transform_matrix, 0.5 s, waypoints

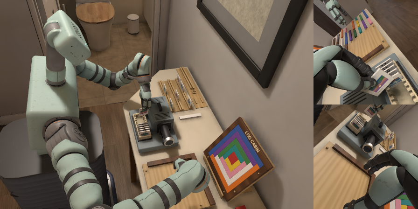R 443 -350 172, 0 0 -100, 18 98 0, 68, tips 13 -1 104, 18 80 105, 4 79 105. L 404 26 164, -9 -7 -99, -15 99 -5, 0, tips 13 -34 105, 18 -46 106, 3 -45 106. Base. Camera 206 -782 1013, 22 67 -71, 96 -26 5
right matrix: -0.984 0.177 0.000 0.443 0.177 0.984 0.003 -0.350 0.000 0.003 -1.000 0.172; gripper: 0.068; thumb: 0.013 -0.001 0.104; index: 0.018 0.080 0.105; middle: 0.004 0.079 0.105
left matrix: -0.985 -0.146 -0.090 0.404 -0.140 0.988 -0.067 0.026 0.099 -0.053 -0.994 0.164; gripper: 0.000; thumb: 0.013 -0.034 0.105; index: 0.018 -0.046 0.106; middle: 0.003 -0.045 0.106
base: 0.000 0.000 0.000

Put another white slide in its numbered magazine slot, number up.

right matrix: -0.984 0.177 0.000 0.442 0.177 0.984 0.004 -0.350 0.000 0.004 -1.000 0.172; gripper: 0.069; thumb: 0.012 -0.002 0.105
left matrix: -0.995 -0.006 -0.104 0.395 0.002 0.998 -0.070 0.010 0.104 -0.070 -0.992 0.121; thumb: 0.013 -0.045 0.102; index: 0.018 -0.040 0.103; middle: 0.003 -0.040 0.104
